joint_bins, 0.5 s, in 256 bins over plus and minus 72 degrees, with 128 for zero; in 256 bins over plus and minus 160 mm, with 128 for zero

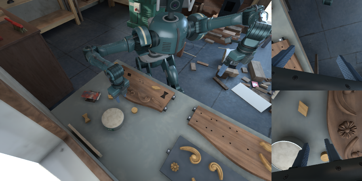R joints 74 92 -59 111 97 -104 -6, 337 -458 73, -1 1 -100, -44 90 1, 40. L joints 122 24 -100 80 118 -99 55, 480 103 201, 0 0 -100, 0 100 0, 110. Torso joints 245. Base. Camera 771 -518 697, -57 20 -79, 37 93 -3

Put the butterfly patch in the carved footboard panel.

124 128 130 88 118 128 98 93 128 128 128 128 128 128 128 255 128 128 128 128
